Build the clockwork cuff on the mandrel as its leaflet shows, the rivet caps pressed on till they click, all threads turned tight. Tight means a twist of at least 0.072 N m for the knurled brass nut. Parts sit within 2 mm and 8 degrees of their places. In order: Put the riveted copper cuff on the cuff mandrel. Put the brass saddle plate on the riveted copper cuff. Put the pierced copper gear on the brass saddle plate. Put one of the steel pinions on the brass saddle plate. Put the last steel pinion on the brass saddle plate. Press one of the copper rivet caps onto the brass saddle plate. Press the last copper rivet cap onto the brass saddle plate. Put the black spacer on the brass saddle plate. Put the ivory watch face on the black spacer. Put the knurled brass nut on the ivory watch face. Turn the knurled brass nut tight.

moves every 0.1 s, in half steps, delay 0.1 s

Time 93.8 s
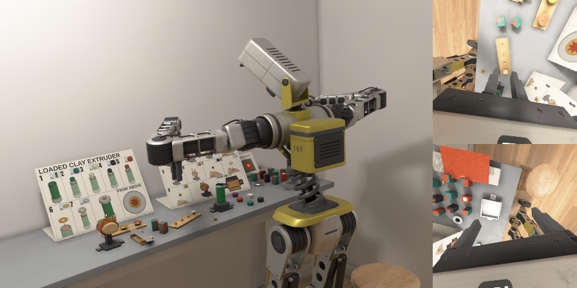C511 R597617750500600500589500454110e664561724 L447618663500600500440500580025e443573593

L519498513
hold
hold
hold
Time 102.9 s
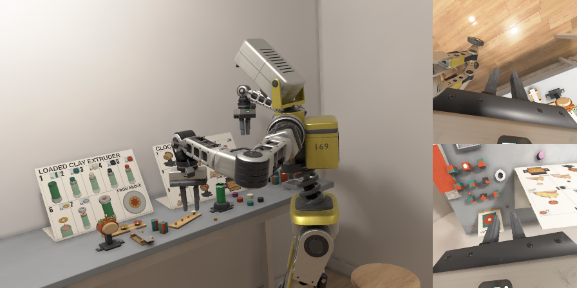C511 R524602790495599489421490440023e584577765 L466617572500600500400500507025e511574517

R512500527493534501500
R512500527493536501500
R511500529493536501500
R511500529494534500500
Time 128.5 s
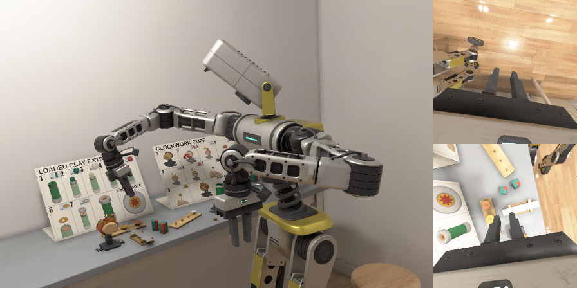C511 R407622641528595517554500416020e441556682 L500617506500600500414500449025e568574487

R500500502 L498500502 B474501435
B472502429
B470502425
B470502424
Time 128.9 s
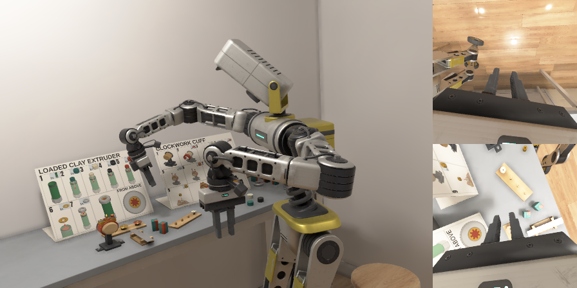C511 R425622671530595512536500407020e467556705 L490617521500600500406500467025e553574488

B470502426
R500500500 B472502429
B474502433
B476502440
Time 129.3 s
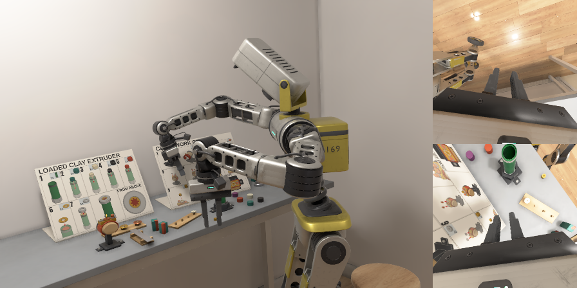C511 R453622701532595504514500401020e501556725 L482617540500600500401500489025e536574494

B479501449
B484501459
R499500498 B489500470
L499502499 B493500482
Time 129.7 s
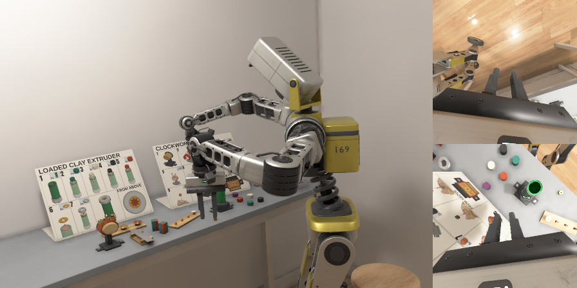C511 R477622717532595499498500400020e528556733 L480617554500600500400500505025e525574499

R497500497 L500500497
hold
hold
hold
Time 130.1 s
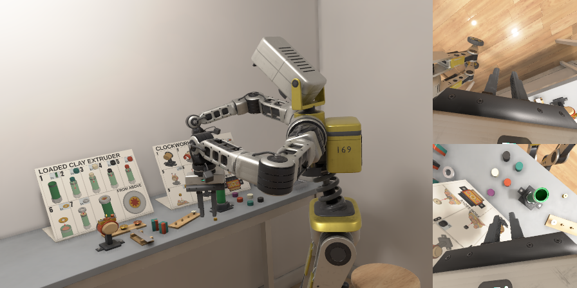C511 R482622720532595498495500400020e533556734 L479617556500600500400500508025e524574501

hold
hold
hold
R518500513500504503503
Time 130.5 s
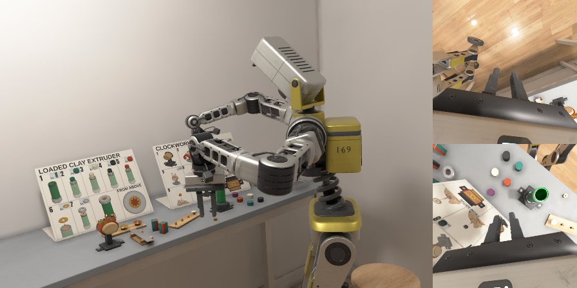C511 R481622720532595498495500400020e533556734 L479617556500600500400500508025e524574501

R538502528500510503500
R559502544501514504500
R573502552500518506500
R581502558501520507500
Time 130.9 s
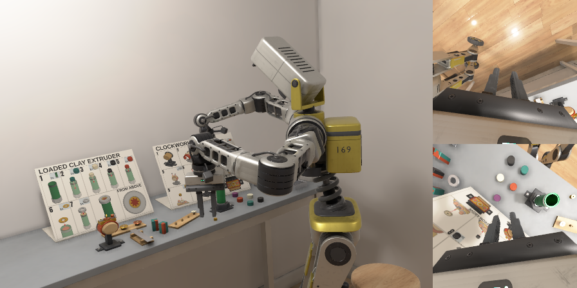C511 R491622727529595496487500401023e542556740 L479617556500600500400500508025e524574501

R585502560501520507500
R587502561501520507500
R585502562501522507500
R585502562503522506500
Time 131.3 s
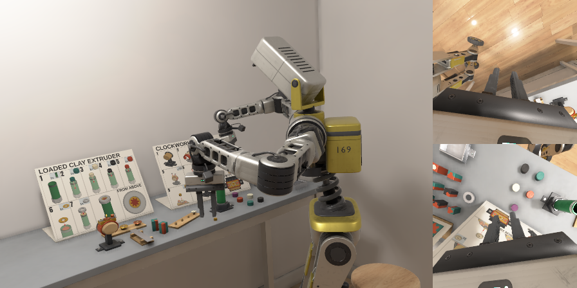C511 R507623738523597493473500404023e566561749 L479617556500600500400500508025e524574501

R585502562503520506500
R585502562503520506500
R587502564503522506500
R587504564504522504500
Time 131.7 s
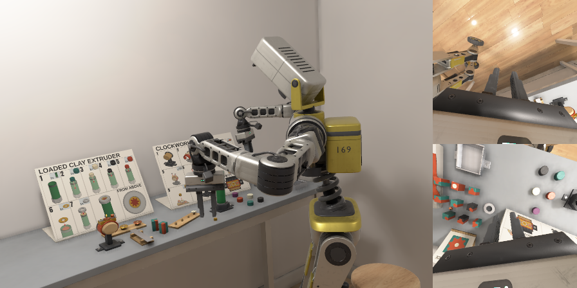C511 R529623754516598492456499410023e589571751 L479617556500600500400500508025e524574501

R585504562504520504500
R585502562504520504500e567528474
R587502564506522506500e567510472
R587502564506522506500e560494473
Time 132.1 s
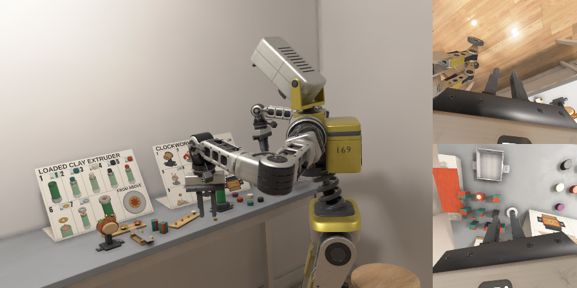C511 R548624767510599492442499418023e606580745 L479617556500600500400500508025e524574501

R584502567506520506500e551480475
R575502569507520504500
R560502570506518503500
R528502570504514504500
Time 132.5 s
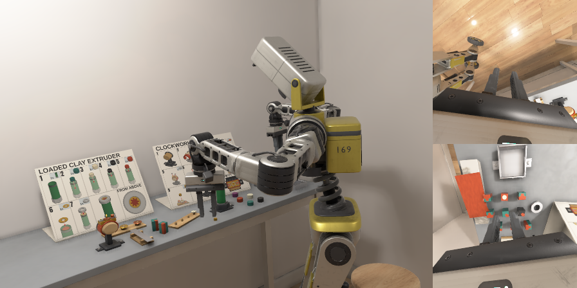C511 R564624780505600495431500427023e618578740 L479617556500600500400500508025e524574501

R497502566503512503500
R475514558503510500500
R465530547503508500500
R471556533504510501500
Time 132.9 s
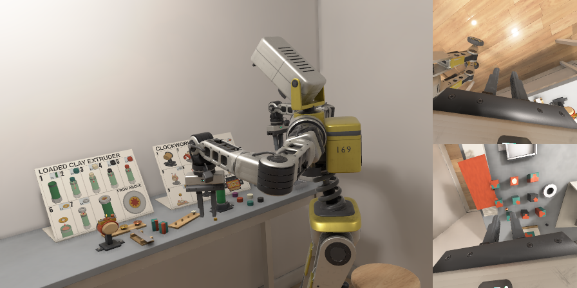C511 R565627796503600496424499435023e612576743 L479617556500600500400500508025e524574501

R483576519506512503500e481508507
R491580508506512503500
R494572503504512504500
R499552499
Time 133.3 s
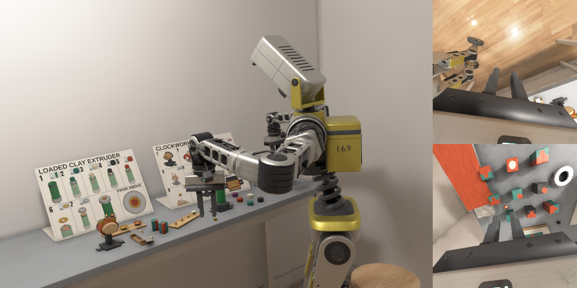C511 R562642800501600499418500442023e607576745 L479617556500600500400500508025e524573501

R500530500501504501500
R499514501
hold
hold
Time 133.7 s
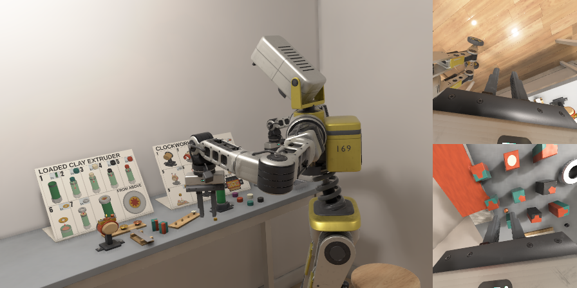C511 R562648800500600500417500445023e606576746 L479617556500600500400500508025e524573501

hold
hold
hold
R497500497
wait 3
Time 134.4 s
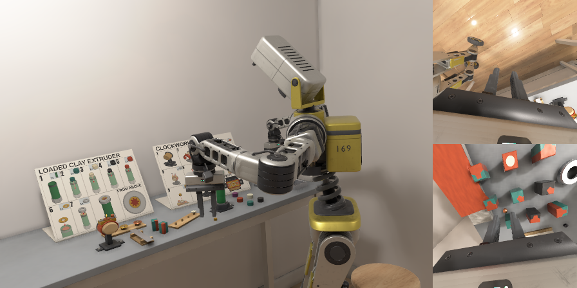C511 R561648799500600500417500445023e606576746 L479617556500600500400500508025e524573501

R500516503
R497532506500502500500
R497544503
R500550500
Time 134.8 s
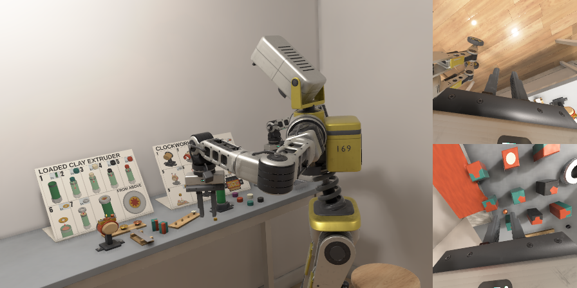C511 R561652800500600500416500445023e604575746 L479617556500600500400500508025e524573501

R501544501
R501534501501500499500
R500518500
R500506500
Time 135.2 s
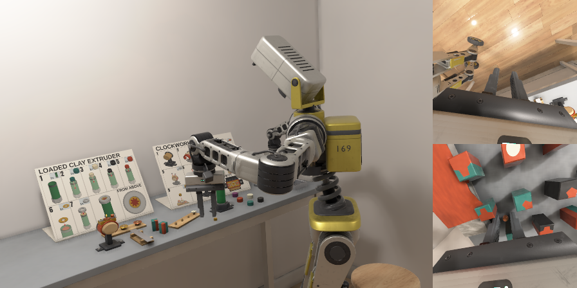C511 R561661800500600500416500445023e600575748 L479617556500600500400500508025e524573501

hold
hold
R500500500500500500477
hold
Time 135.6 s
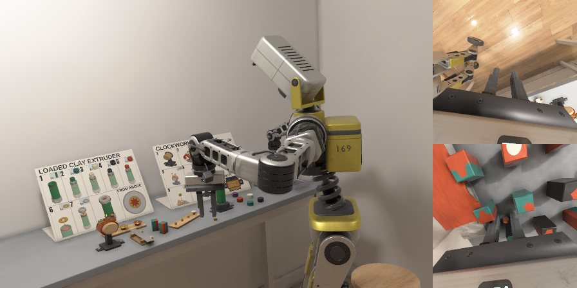C511 R561662800500600500416501445023e599574748 L479617556500600500400500508025e524573501

hold
hold
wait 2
R497478500499500501500
R497454500
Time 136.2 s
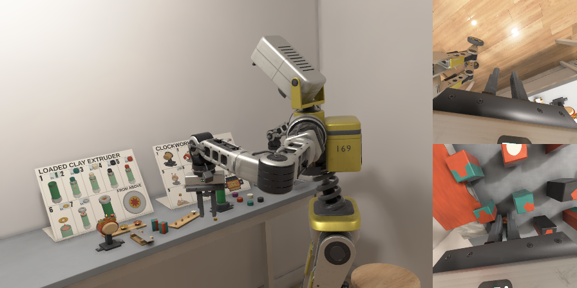C511 R561661800501600500416501445011e599574748 L479617556500600500400500508025e524573501

R500430500
R500414497
R496404490
R490404481
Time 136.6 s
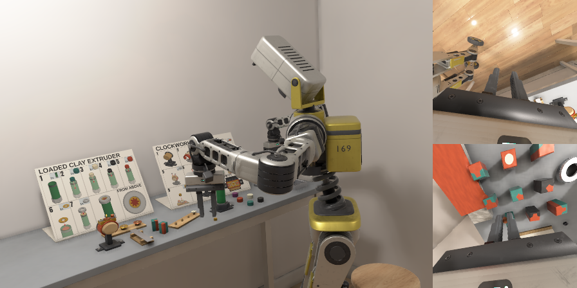C511 R560645800500600500416500445011e605575746 L479617556500600500400500508025e524573501

R479412464
R468424444
R459442429
R453462417
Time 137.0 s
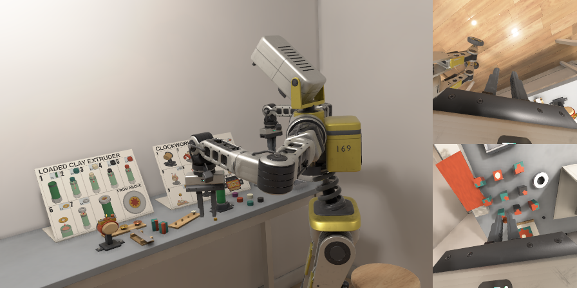C511 R555626790500600501416500445011e610574744 L479617556500600500400500508025e524573501

R449478413e501506499
R448488409
R447492407
R448492409
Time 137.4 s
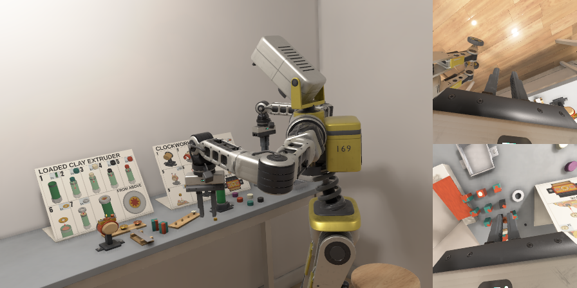C511 R544622772500600501416500446011e611574744 L479617556500600500400500508025e524573501

R452494416
R457496427
R466496444
R477496461
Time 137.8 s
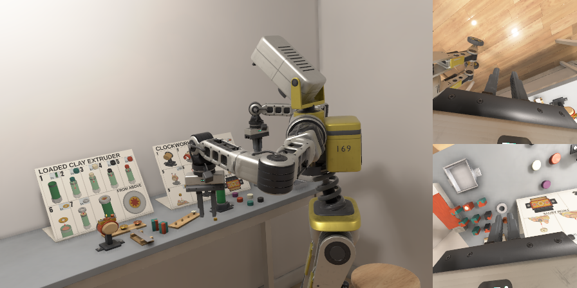C511 R534620755500600500416500445011e606573746 L479617556500600500400500508025e524573501

R489498480
hold
hold
hold
hold
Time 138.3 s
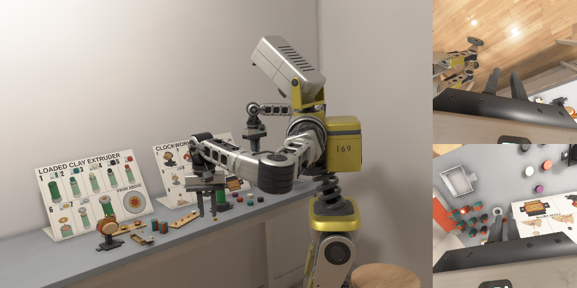C511 R532620751500600500416500445011e604572747 L479617556500600500400500508025e524573501

B500500501
B502500506
B506500515
B509500526
R496500498 B513500537
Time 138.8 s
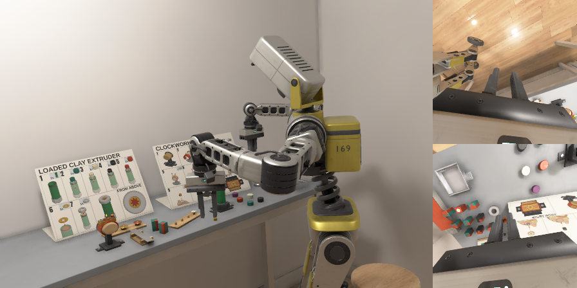C511 R527620750500600500418500443011e600572747 L480617553500600500400500505025e525573500

L501500499 B516501547
B519501556
R499500498 B521501563
B523502569
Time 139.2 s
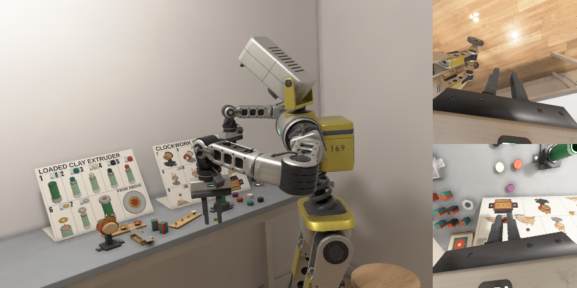C511 R504620743500600500426500433011e575572750 L483617542500600500400500492025e536573494

B525502574
R499500498 L501502497 B526502577
B526502578
B526502577
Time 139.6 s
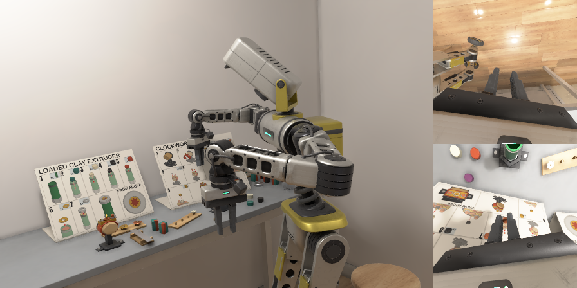C511 R463620720500600500445500416011e536572747 L494617521500600500405500467025e554573489

B526501575
B525501572
B523502567
B520502560
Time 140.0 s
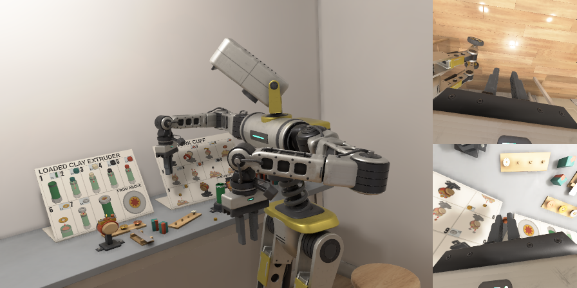C511 R435620696500600500463500407011e496572735 L505617507500600500414500449025e574573488

B517501553
L500498500 B514500544
R500500502 B512500534
R502500502 B508500523
